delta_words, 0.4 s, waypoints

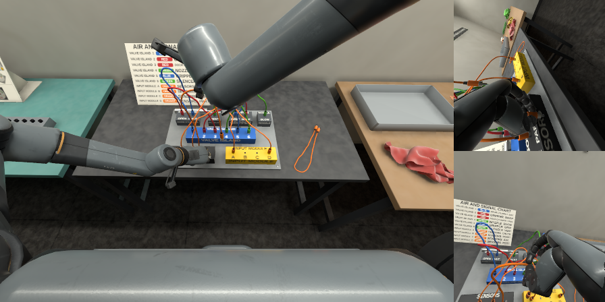R -65 335 417, -31 94 15, 42 -1 91, 0, tips 17 35 108, 24 50 109, 6 45 64, -14 42 56. L -114 643 375, -13 86 50, -98 -3 -20, 5, tips 16 -35 123, 24 -57 125, 6 -58 124, -13 -52 121. Base. Head 0 57. Camera 715, 0 84 54, 100 0 0

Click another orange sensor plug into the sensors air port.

R right 0 open 1t501508497i500494496m500500500r500500500 L away 1 close 5t506469485i498522489m500511494r500500500 B500500500
